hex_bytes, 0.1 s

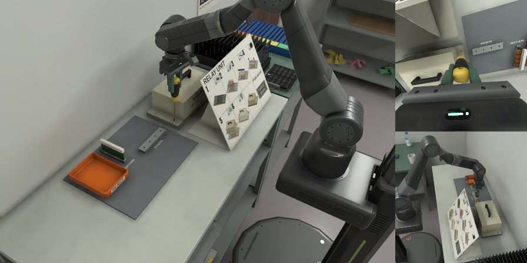R -45 736 1039, 1 100 0, -61 0 -79, 31. Base. Camera 934, 4 68 74, 100 -5 0

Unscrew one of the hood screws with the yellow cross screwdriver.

8038077F9800803A47CCB800800800
